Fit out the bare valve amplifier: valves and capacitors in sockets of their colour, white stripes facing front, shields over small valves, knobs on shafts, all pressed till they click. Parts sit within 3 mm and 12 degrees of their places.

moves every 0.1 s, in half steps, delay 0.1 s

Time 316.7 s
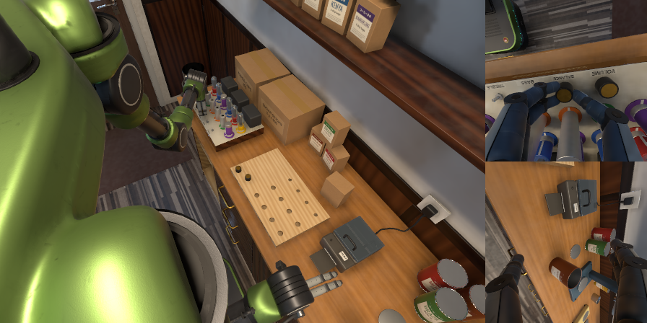C554 R543698285563573525569432526126t500425646i512574647m488574647e442668245 L441730497501600494477506597016t500516644i512483646m488485645e432666398

L497524498t500472486i500526488m500522490
Lt500473486
Lt500471484i500524490m500521491
hold
hold
hold
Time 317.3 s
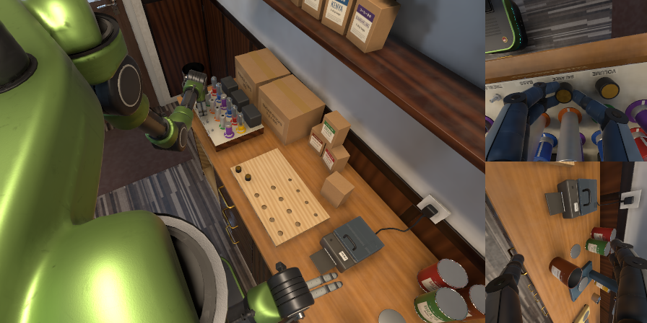C554 R543699285563573525569432526126t500425646i512574647m488574647e442668245 L441731497502600494477506597015t500515644i512482645m488484645e432666398

L497504495
L497492495
L495492496
hold
L497494495
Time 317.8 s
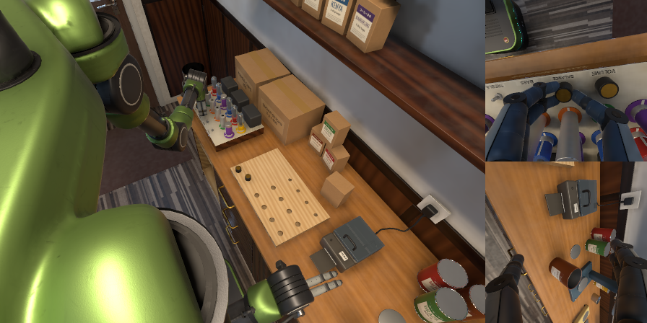C554 R543698286563574524569432527126t500425646i512574647m488574647e442668245 L441730497502600493477507597015t500515644i512482646m488484645e432667398

hold
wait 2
L495498496t500485493i500513495m500511496
L495500496t500501500i500501500m500501500
Lt500501500i500499500m500499500
L497496498t500502500i500497500m500498500
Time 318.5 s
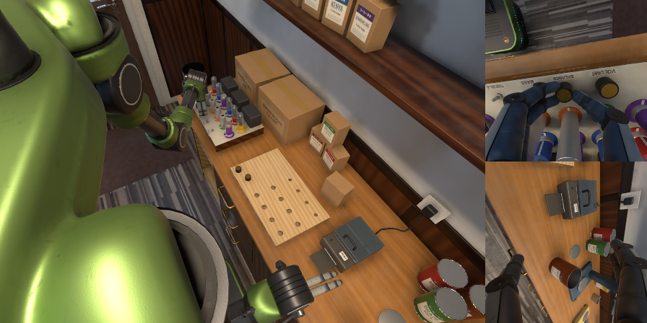C554 R543698285563573524569432526126t500425646i512574647m488574647e442668245 L441730497502600493477507597018t500518644i512481646m488483645e432667398

L497484498t500502500i500496500m500496500
L499468494t500508500i500492500m500491500
L505458484t500512501i500491501m500487501
L516456470m500490501
L531466445500498500500i500496500m500495501
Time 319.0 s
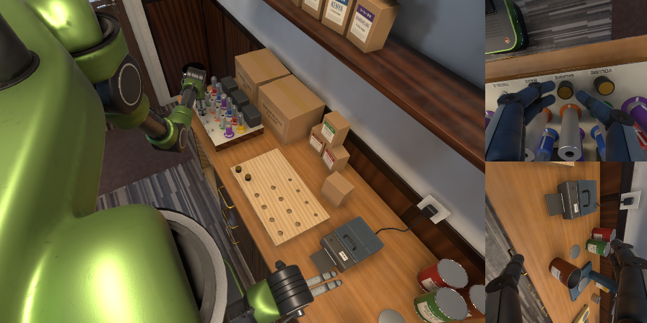C554 R543698285563573524569432527126t500425646i512574647m488574647e442668245 L441725495501600494477507597038t500528645i512473647m488472646e432668395

L544476422
L554490403
L561498390498498499500
L565506383498496499500
L564508380
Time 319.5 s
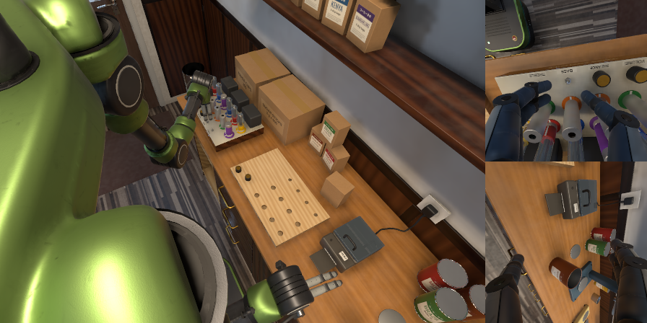C554 R543698285563574524569432527126t500425646i512574647m488574647e442668245 L454722475502600494475506597044t500531645i512470646m488470647e433673379

L566510381500496500500
L565510383
L565512383498496499500
L565512383
L565510383498496499500
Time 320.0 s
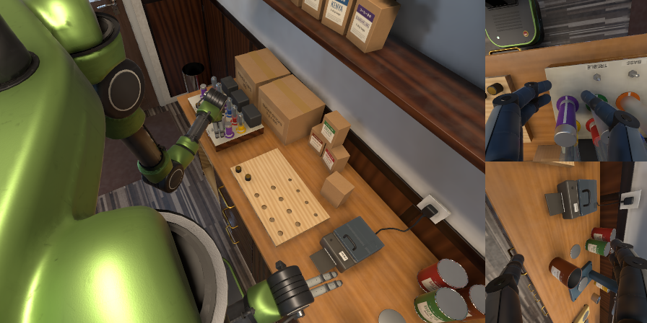C554 R543698285563573524569432526126t500425646i512574647m488574647e442668245 L467724452502600494473506596044t500531645i512470646m488470647e429676361

L565510383
L563512384
L562514389497498500500
L555516401
L546518416498498499500
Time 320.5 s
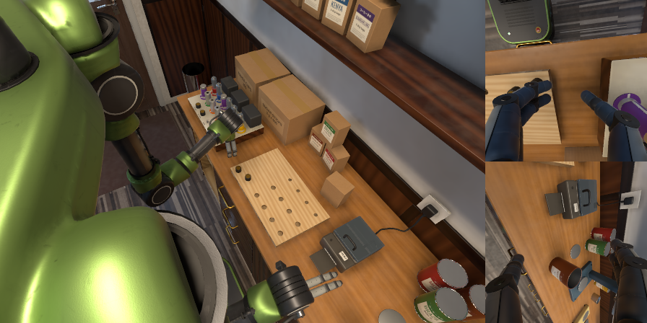C554 R543698285563573524569432526126t500425646i512574647m488574647e442668245 L481727427501600494471506595044t500531645i512470646m488470647e423676354

L533524439
L522530459
L512532479
L505530491
L500520497
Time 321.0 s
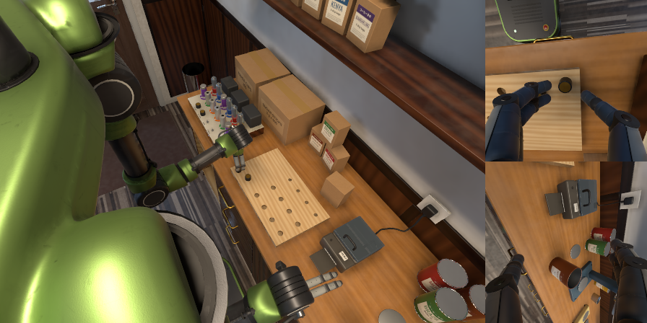C554 R543698285563573524569432526126t500425646i512574647m488574647e442668245 L487733416502600494470506595044t500531645i512470646m488470647e421676353

hold
L498502499
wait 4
L499500502
hold
hold
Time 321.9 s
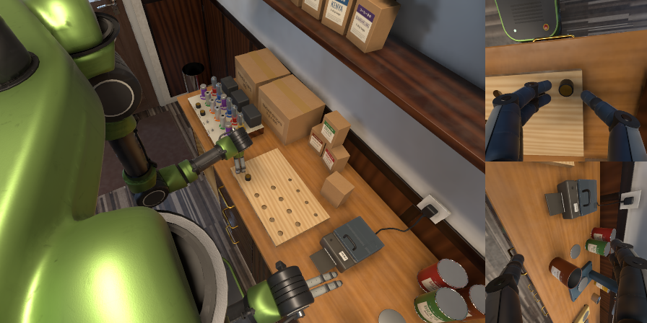C554 R543698285563573524569432526126t500425646i512574647m488574647e442668245 L487735417502600494470507595044t500531645i512470646m488470647e421676353

hold
L500504500t500496500i500504500m500504500
L502510501500498500500t500495500m500505500
L502516501t500495500i500505500m500505500
L502520501t500495500i500504500m500505500
L501522498t500495500i500504500m500505500
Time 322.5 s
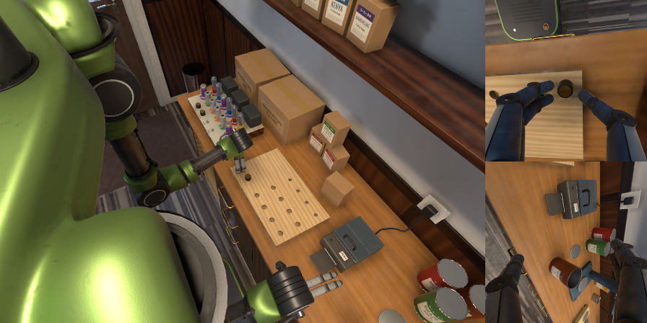C554 R543698285563573524569432526126t500425646i512574647m488574647e442668245 L488738417502600494469507595032t500525645i512476646m488476647e422676354

L500518500t500495500i500504500m500505500
L498512499t500495500i500504500m500505500
Lt500495500i500504500m500505500
Lt500495500i500504500m500505500
Lt500495500i500504500m500505500
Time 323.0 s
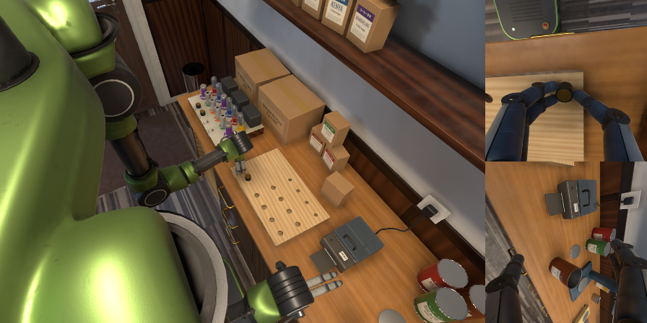C554 R543698285563573524569432526126t500425646i512574647m488574647e442668245 L488740417502600494469507595020t500518646i512480647m488482647e422676354

Lt500495498i500504499m500504499
L498498499t500483492i500513495m500513495
L495488503t500473485i500521491m500522490
L491476511t500471483i500524489m500525488
L481466531t500472485m500526488
L467464551500502500500t500474486i500525489
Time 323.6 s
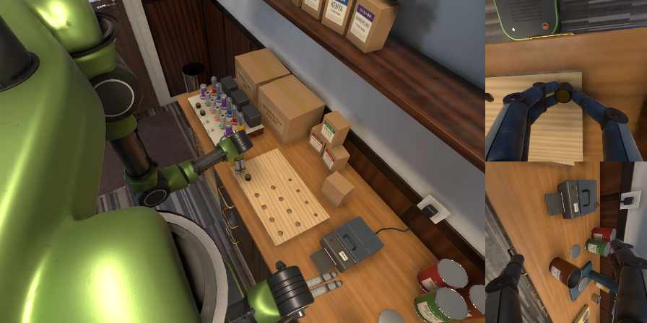C554 R543698285563573524569432526126t500425646i512574647m488574647e442668245 L486737419502600494469507595015t500514643i512481646m488483647e422676354

L452464577
L440464595500502500500
L433464608500504500500
L432466612
L431466613502504501500
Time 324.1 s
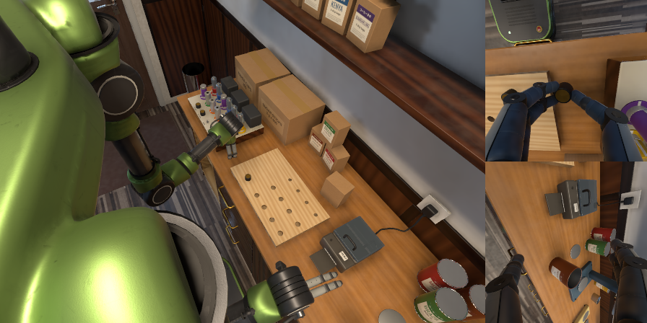C554 R543698285563573525569432526126t500425646i512574647m488574647e442668245 L476730436503600493471508595015t500514643i512481646m488483647e426676357

L431466613502504501500
L429464612502504501500
L429464612502504501500
L430466611502504501500
L432468609502504501500
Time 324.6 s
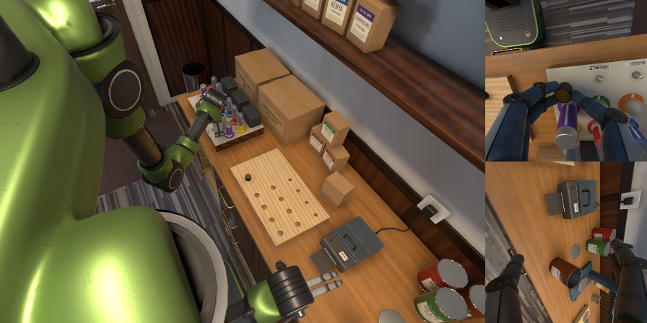C554 R543698285563573525569432526126t500425646i512574647m488574647e442668245 L459722464502600492474508596015t500514643i512481646m488483647e432675371

L437474598
L446482585
L458496563
L471510543t500475487m500527487
L483522522
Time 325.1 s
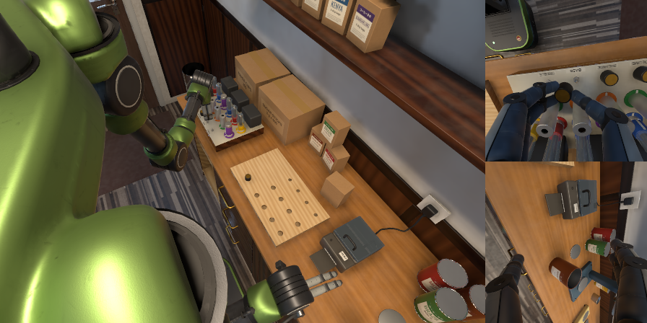C554 R543698285563573524569432527126t500425646i512574647m488574647e442668245 L449720481502600492475508597015t500514643i512481646m488483647e433672385

L492526507
L498518499
hold
hold
L500498497500502500500
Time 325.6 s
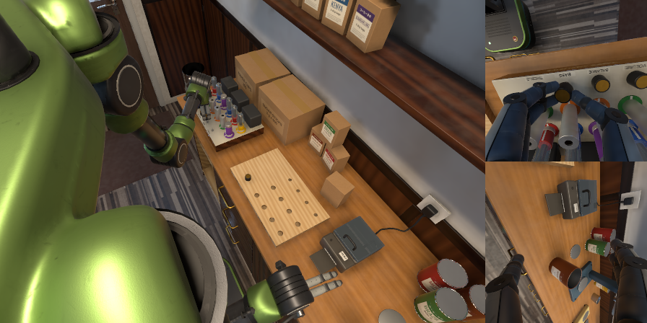C554 R543698285563573524569432526126t500425646i512574647m488574647e442668245 L448724483502600493475507597015t500514643i512481646m488483647e433671385

hold
hold
hold
L501506498501500498500
L503516500
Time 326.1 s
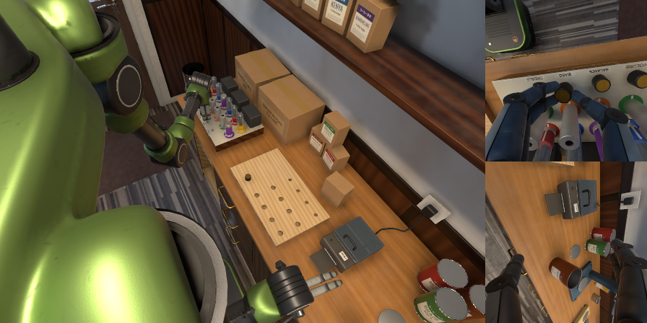C554 R543698285563573524569432526126t500425646i512574647m488574647e442668245 L448724483502600493476507597015t500514643i512481646m488483647e433671385

L503520500
L501516498
L500512497
L500510497
L500506497
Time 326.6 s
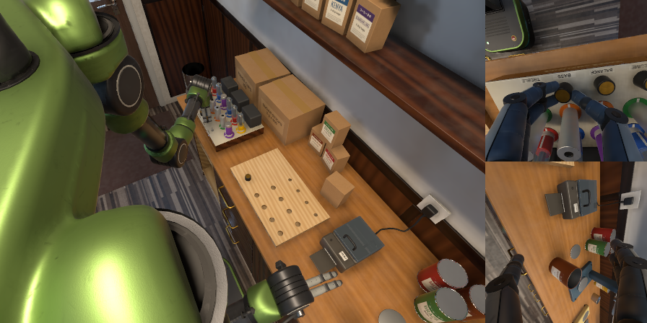C554 R543698285563573524569432527126t500425646i512574647m488574647e442668245 L448728483502600493476507597015t500514643i512482646m488483647e433671385

hold
Lt500475488i500526488m500527486
hold
hold
hold
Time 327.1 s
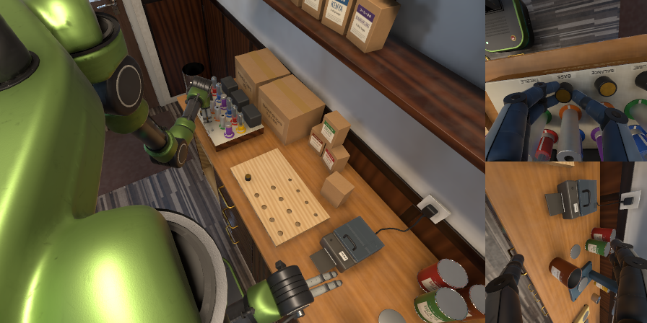C554 R543698285563573524569432527126t500425646i512574647m488574647e442668245 L448729483502600493476507597015t500515644i512482646m488484646e433671385

hold
hold
hold
L498504499
L498510499
L497514500
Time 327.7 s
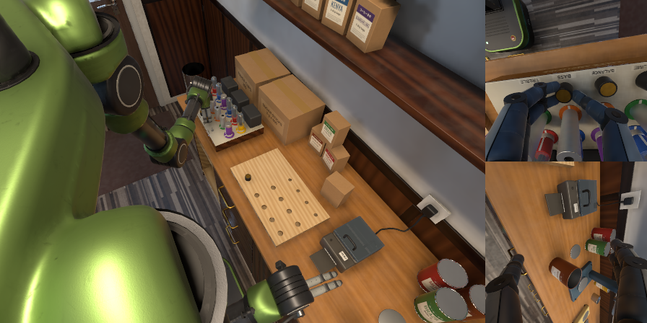C554 R543698285563573524569432526126t500425646i512574647m488574647e442668245 L448730483502600493476507597015t500516644i512483646m488484646e433671385

L497516500
L498518499
L498522499i500524490
hold
hold
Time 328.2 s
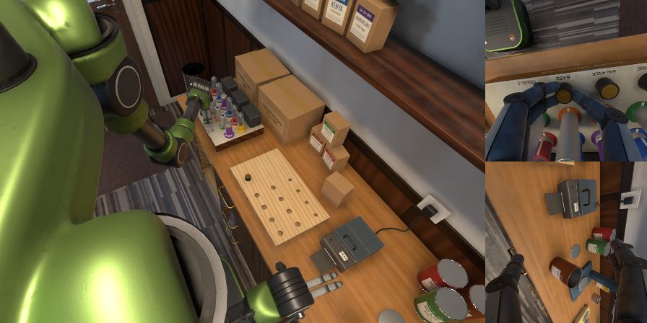C554 R543698284563573525569432526126t500425646i512574647m488574647e442668245 L448731483502600494476507597015t500516644i512483645m488484645e433671386

Lt500471484i500523491m500523491
hold
hold
L498504499
L497492498
L498490499
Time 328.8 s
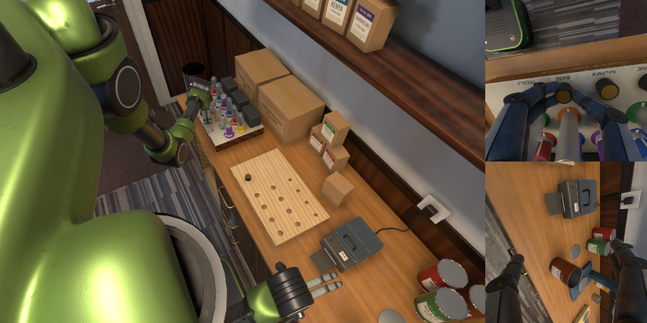C554 R543699285563573525569432526126t500425646i512574647m488574647e442668245 L448730483502600493476507597015t500515644i512482646m488483646e433671386

hold
hold
Li500524490m500525489
hold
hold
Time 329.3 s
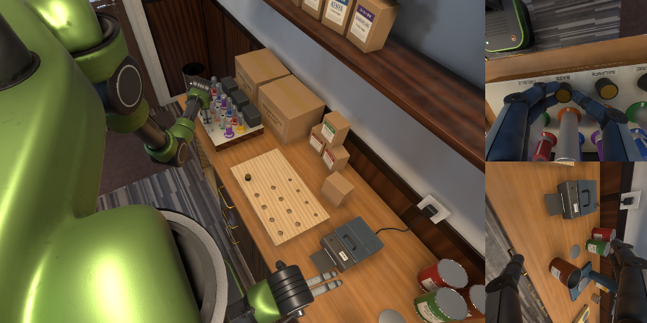C554 R543698285563573524569432527126t500425646i512574647m488574647e442668245 L448730483502600493476508597017t500516644i512482646m488482646e433671386

L500496497t500485494i500512496m500513496
L500498497t500501500i500501500m500501500
Lt500501500i500499500m500499500
L498496499t500502500i500498500m500498500
L498484499t500502500i500497500m500497500
L499468494t500508500i500492500m500492500
L505458484t500512500i500488499m500488499
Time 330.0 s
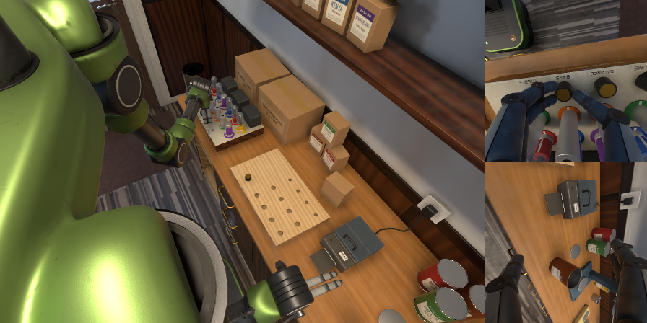C554 R543698285563573524569432527126t500425646i512574647m488574647e442668245 L448728483502600493476507597026t500520645i512477647m488478647e433671385

L512458466t500510501i500492500m500491500
L524468440t500506501i500497500m500496500
L537478415
L548490395
L552500383500500500500t500501500
